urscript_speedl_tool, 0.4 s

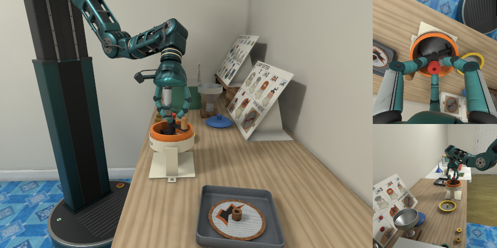R -46 238 688, -1 100 1, 12 0 99, 38, tips 0 -27 152, 24 14 152, -24 14 152. Base. Camera 412, 0 36 93, 100 0 0

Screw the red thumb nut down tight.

speedl(in_tool([-0.001, -0.001, -0.001, 0.01, -0.01, -1.53]), a=5)
rq_move(211)
set_thumb([0.000, 0.016, 0.000])
set_index([-0.012, -0.007, 0.000])
set_middle([0.014, -0.008, 0.000])
set_base([0.000, 0.000, 0.000])
